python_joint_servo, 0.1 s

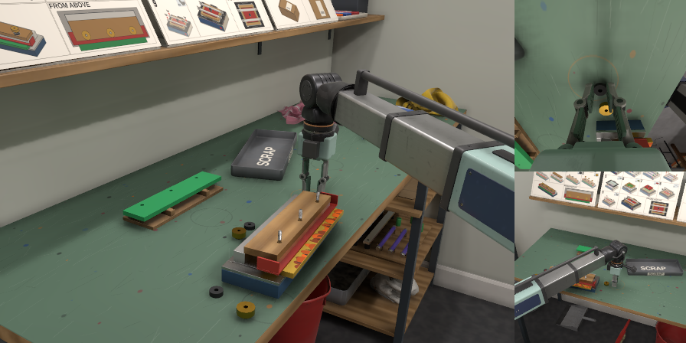R joints 34 95 135 135 0 -95 -129, 654 -408 21, 0 0 -100, -100 -8 0, 21. Torso joints 495. Base. Camera 235 565 469, 47 -81 -36, -86 -51 3
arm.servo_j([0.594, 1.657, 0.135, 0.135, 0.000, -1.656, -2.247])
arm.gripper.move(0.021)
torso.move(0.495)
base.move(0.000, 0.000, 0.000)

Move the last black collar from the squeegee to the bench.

arm.servo_j([0.595, 1.651, 0.135, 0.135, 0.000, -1.650, -2.247])
arm.gripper.move(0.034)
